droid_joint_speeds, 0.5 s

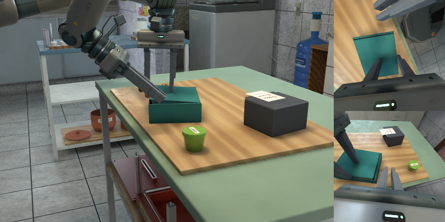R joints 118 4 -123 131 -123 85 142, 564 -36 105, 73 -14 -67, -18 -98 1, 13. L joints 101 27 -99 99 101 -85 -30, 591 101 89, -5 1 -100, -98 19 5, 57. Torso joints 616. Base. Camera 403 -947 377, 18 93 -32, 98 -20 -2

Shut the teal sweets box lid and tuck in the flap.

[0.00, 0.00, 0.00, 0.00, 0.00, 0.00, 0.00, 0.90, 0.01, 0.00, -0.04, 0.01, 0.01, 0.04, 0.00, 0.56, -0.001, 0.000, 0.000, 0.000]
